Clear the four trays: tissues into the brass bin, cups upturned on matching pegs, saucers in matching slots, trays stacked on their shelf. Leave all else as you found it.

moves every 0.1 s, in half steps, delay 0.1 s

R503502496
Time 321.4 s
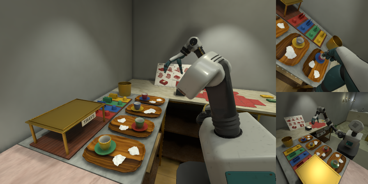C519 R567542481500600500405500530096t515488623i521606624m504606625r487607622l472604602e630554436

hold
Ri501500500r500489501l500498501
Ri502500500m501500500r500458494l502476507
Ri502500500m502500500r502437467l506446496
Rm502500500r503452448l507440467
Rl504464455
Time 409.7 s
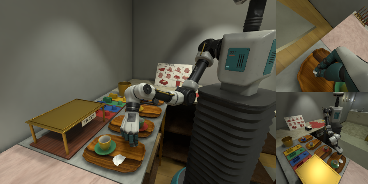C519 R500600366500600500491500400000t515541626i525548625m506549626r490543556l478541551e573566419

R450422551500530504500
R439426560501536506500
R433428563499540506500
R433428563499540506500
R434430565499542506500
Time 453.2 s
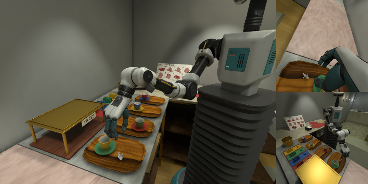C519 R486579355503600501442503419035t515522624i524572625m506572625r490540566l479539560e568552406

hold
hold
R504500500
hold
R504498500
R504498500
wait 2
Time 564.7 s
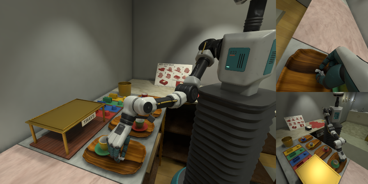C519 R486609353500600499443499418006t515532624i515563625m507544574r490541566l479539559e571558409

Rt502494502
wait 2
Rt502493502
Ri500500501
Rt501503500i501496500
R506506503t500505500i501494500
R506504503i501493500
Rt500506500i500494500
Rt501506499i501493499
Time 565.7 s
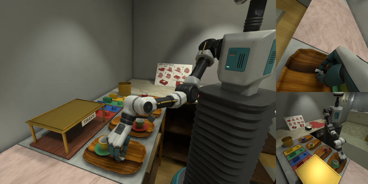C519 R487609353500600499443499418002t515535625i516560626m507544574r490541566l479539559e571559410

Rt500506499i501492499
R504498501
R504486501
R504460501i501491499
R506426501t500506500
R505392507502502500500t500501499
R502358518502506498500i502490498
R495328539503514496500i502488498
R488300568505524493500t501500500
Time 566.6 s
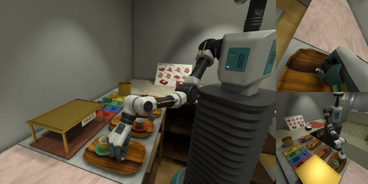C519 R487609353501600500443500418000t514537625i515560627m507544574r490541566l479539560e572559410

R502500500500500502500i502488497
hold
Rt500501500i501491498
R502500498t501504499i502487497m500500498r500500498l500500499
R502500498498498502500m500500497r500500497l500500497
Rt501510497i503481494
Rt502516494i504475491
Rt502517493i504474490l501500497
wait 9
Rm500500497
hold
hold
Rt502516494
hold
hold
hold
hold
hold
hold
hold
hold
R502498498i503477491
R501496496m500500497
Rr500500497
hold
hold
R501494496
R500482496e479474509
R500462496e479454509
R500440496e479436509
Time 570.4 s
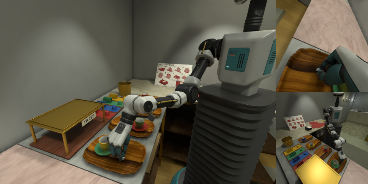C519 R487609354502600500443501418000t515541624i517555627m507544574r490541566l479539559e572559410

R500418496e479418509
R501402496e479400509
R501386496e479380509
R501378496e479360509
R501376496m500500497e479354509
hold
hold
R508480497
R509464493500498504500
R509460493
hold
hold
hold
R509458493
hold
hold
hold
hold
Rm500500497
hold
hold
Rr500500497
hold
hold
hold
hold
hold
Rm500500497
hold
hold
hold
R511456493
hold
Rl501500497
hold
hold
Rm500500497
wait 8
Rm500500497r500500497
hold
hold
R511454495
hold
hold
hold
hold
hold
hold
hold
Rm500500497
hold
hold
hold
hold
R513452494
hold
hold
hold
hold
Rm500500497
hold
hold
hold
hold
hold
hold
hold
Rr500500497
hold
hold
Rm500500497
hold
hold
hold
R514456496
hold
hold
hold
hold
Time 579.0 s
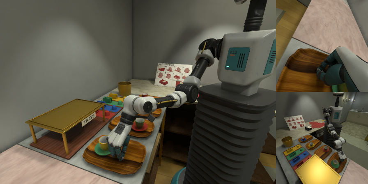C519 R487609353500600500443500418000t515540624i518553626m507544571r490541564l479540557e571558409

hold
hold
Rm500500497
R516456496
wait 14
Rl500500498
hold
hold
Rm500500497
hold
hold
hold
hold
hold
Rr500500497
hold
hold
Rl500500498
hold
hold
Rm500500497
hold
hold
hold
hold
hold
hold
hold
hold
hold
Rl500500498
hold
hold
Rm500500497
hold
hold
hold
hold
hold
hold
hold
hold
Rl500500498
hold
hold
hold
Rm500500497
hold
hold
hold
Rr500500497
hold
hold
Rl500500498
hold
hold
hold
R520456499
Rm500500497
hold
hold
hold
Rl500500498
hold
R520456499
hold
hold
hold
Rm500500497
Rl500500498
hold
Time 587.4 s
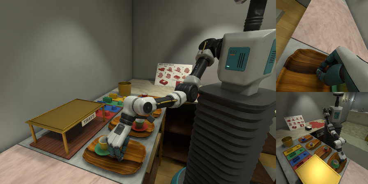C519 R486609353499600499443498418000t515539624i518552626m507545569r490541562l479540556e571557409

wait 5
Rm500500497r500500497
Rl500500498
R522456501
hold
hold
hold
R504500501500500500500e456356505
Re465386508
Rm500500497e481492508
Re481492508
Rl500500498e481492508
R504500501e481492508
Re481492508
Re481492508
Re481492508
Re481492508
Re481492508
Re481492508
Re483492508
Rm500500497e483494508
R506500503e483494508
Re483494508
Re483494508
Re483494508
Re483494508
Re483494508
R508498503e483494508
R508498503502500498500e483494508
Re483494508
Re483496508
Re483496508
R509498505e483496508
Re483496508
Re483496508
Re483496508
R511498505e483496508
Re483496508
Re483496508
Re483496508
Re483498508
Re483498508
Re483498508
Re483498508
R513498506503500496500e485498508
Re485498508
Re485498508
Re485498508
Rl500500498e485498508
Re485498508
Re485500508
Re485500508
R513492506e485494510
Re485494510
Re485494510
R504500501500500500500e481490508
hold
hold
R484412498493500509500
R467330494488500520500
R457284493485500524500
R451254492483500526500r500500497
R449246492
R504500501500500500500
hold
hold
hold
hold
R484412498493500511500m500500497
R467330494488500520500
R457284493485500524500
R451254492483500526500
R449246492483500528500
R504500501500500500500
hold
hold
hold
hold
R484412498493500511500l500501498
R467330494488500520500
R457284493485500524500m500500497
R451254492483500526500
R449246492483500528500
R504500501500500500500
hold
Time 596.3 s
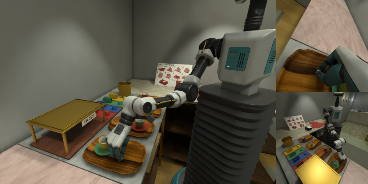C519 R485609352499600498443498418000t515538624i519551625m507545566r490541560l479541554e571557409

hold
hold
hold
R504480501
R504464501l500501498
R504460501m500500497
hold
Rr500501497
hold
hold
hold
hold
hold
hold
hold
hold
hold
hold
hold
hold
hold
hold
hold
hold
hold
hold
hold
hold
hold
hold
Rl500501498
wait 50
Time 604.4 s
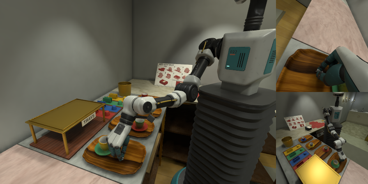C519 R486609353500600499443499418000t515539624i518551626m507546565r490542559l478542553e571557410

hold
hold
hold
hold
hold
hold
hold
Rr499501497
hold
hold
hold
Rl500500498
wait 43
R495460495
Rm500499498
hold
hold
hold
hold
hold
hold
hold
hold
hold
hold
Rr500500498
hold
hold
hold
hold
hold
R493462493
hold
hold
hold
hold
hold
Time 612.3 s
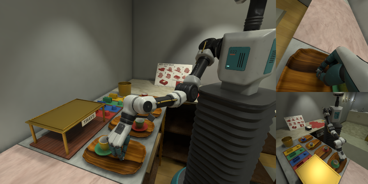C519 R487609353501600500443501418000t515539624i518552626m506546565r490543558l478542552e571557409

Rt502517494
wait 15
R491462493
hold
hold
hold
R491462493
hold
hold
hold
hold
hold
hold
R491462493
hold
hold
hold
hold
hold
hold
hold
Rm500500498
hold
hold
hold
hold
hold
hold
hold
hold
hold
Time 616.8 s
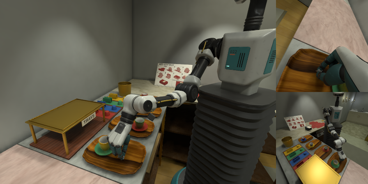C519 R487608354502600500444501417000t515539624i518552626m506546564r490543557l478542552e571557410

hold
hold
hold
hold
hold
hold
hold
hold
hold
hold
hold
hold
R489464491
R489462491
hold
hold
hold
hold
hold
R489462491
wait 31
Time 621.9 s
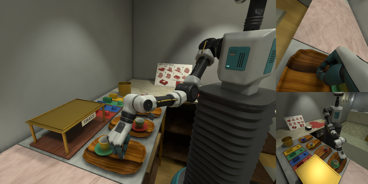C519 R487607353501600500443501418000t515539624i518552626m506546563r490543557l478542552e572557409

hold
hold
R499462494499500504500
R505460495
R507460495
hold
hold
hold
hold
hold
hold
hold
hold
R507460493499500504500
hold
hold
hold
hold
hold
hold
hold
hold
hold
hold
hold
hold
hold
R505458493
hold
hold
hold
hold
hold
hold
R505458491
hold
hold
hold
hold
hold
hold
hold
R505458491
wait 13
R505456491
hold
hold
hold
hold
hold
hold
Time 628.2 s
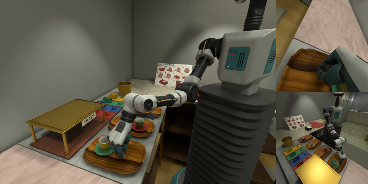C519 R488607354502600502443502418000t515540624i518552626m506546563r490543557l478542551e572558409

hold
R503456490
hold
hold
hold
hold
hold
R503456490
hold
hold
hold
hold
R503458490
R503460490
R503462490
hold
hold
hold
hold
hold
hold
hold
hold
hold
hold
hold
R502462488
hold
hold
hold
hold
R500460488
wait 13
R500460488
hold
hold
hold
hold
hold
hold
hold
hold
hold
hold
hold
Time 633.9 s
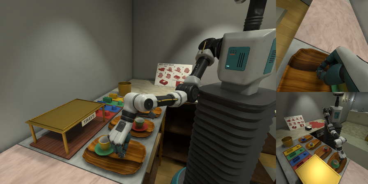C519 R488607354502600502443503418000t514540624i518553626m506546563r490543557l478542551e572558409

hold
hold
hold
hold
R500460488
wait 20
R500460488
hold
hold
hold
hold
hold
hold
hold
hold
hold
hold
hold
hold
hold
hold
hold
R499460488
hold
hold
hold
hold
hold
hold
hold
hold
R498460486
hold
hold
hold
hold
hold
hold
hold
hold
R498460486
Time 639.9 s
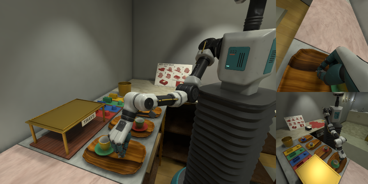C519 R488606355502600502444503418000t514541624i518553626m506546563r490543556l478542551e573558409

hold
hold
Rt503515494
hold
hold
hold
hold
hold
Ri501481492
hold
R498460486
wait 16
R498460486
hold
hold
hold
hold
hold
hold
hold
hold
hold
hold
hold
hold
hold
R499460488
R499458488
hold
hold
hold
hold
hold
hold
hold
hold
hold
hold
hold
R496458486
hold
hold
hold
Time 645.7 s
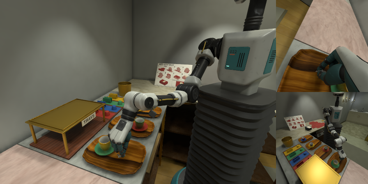C519 R489605355502600502443503418000t513541623i519553626m506546563r490543556l478542551e573558409

hold
hold
hold
hold
R496456486
hold
hold
hold
hold
hold
hold
hold
hold
hold
hold
hold
hold
hold
hold
hold
R496456486
hold
hold
hold
hold
hold
hold
hold
hold
hold
R496456486
hold
hold
hold
hold
hold
hold
hold
hold
R496454486
hold
hold
hold
hold
hold
hold
hold
hold
hold
hold
hold
hold
hold
hold
hold
hold
hold
R494458487
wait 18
R494458487
hold
hold
R494456487
hold
hold
hold
hold
hold
hold
hold
hold
hold
hold
hold
hold
hold
hold
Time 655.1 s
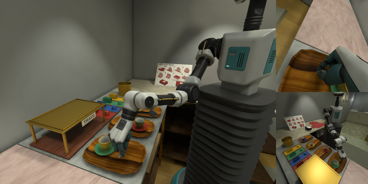C519 R489605355503600502444504418000t513542623i520553626m506546563r490543556l478542551e573558409

R494456487
hold
hold
hold
hold
hold
R494456487
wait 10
R494456487
hold
hold
hold
hold
hold
hold
hold
hold
Ri500481492
hold
hold
hold
hold
R492456487
hold
hold
hold
hold
hold
hold
hold
hold
R492456487
hold
hold
hold
hold
Rt505514495
hold
hold
hold
hold
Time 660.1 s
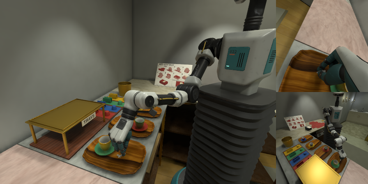C519 R489604355503600502444504418000t512542623i519552626m506546563r490543556l478542551e573558409

hold
hold
hold
hold
R492456487
hold
hold
hold
hold
hold
hold
hold
hold
hold
hold
hold
hold
hold
hold
Ri501480492
hold
hold
hold
hold
hold
R492456487
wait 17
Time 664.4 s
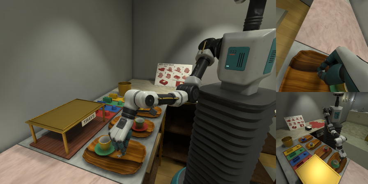C519 R489603354503600502444504418000t511542623i518552626m506545563r490543556l478542551e573558409

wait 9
R492460487
hold
hold
hold
hold
hold
R493456489t505512496i501483493
R493454489t505510497i501485494
Rt505508498i501486495
Rt505507498i500488496
hold
R491454489t505506498i500489496
hold
hold
Rt505505499m500499501
Ri500490497
hold
hold
R490454487
Rr500500501l501500501
hold
hold
hold
hold
hold
hold
Rm500499502
R490454487
hold
hold
hold
hold
R491452489
hold
hold
hold
hold
hold
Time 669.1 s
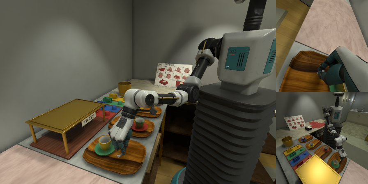C519 R490602354503600502444504417000t510542623i517553626m507545563r490543557l478542552e573558409

hold
hold
hold
Rm500500501
hold
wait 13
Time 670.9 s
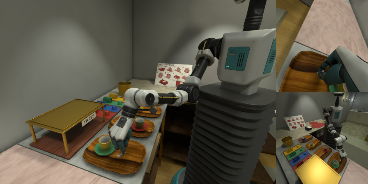C519 R490602354503600502444504417000t511541623i517553626m507545564r490543557l479542552e573558409

R489458489
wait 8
R491462489
hold
hold
hold
hold
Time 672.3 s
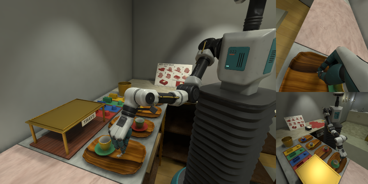C519 R490601354503600502444503417000t511541624i517552626m506545564r490543558l479542552e573558409

hold
R491464489
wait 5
R491466491
hold
hold
R491460491497502506500
R491456491
R491454491
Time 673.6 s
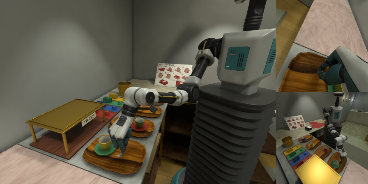C519 R489600354503600502444503417000t511541624i517552626m506545564r490543558l479542552e573558408

hold
hold
hold
hold
hold
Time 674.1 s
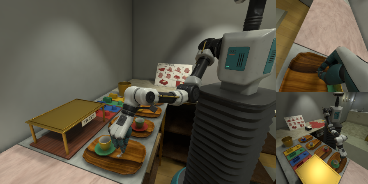C519 R490600354503600502443504418000t511541624i517552626m506545564r490543558l479542552e573558408

hold
hold
hold
hold
hold
hold
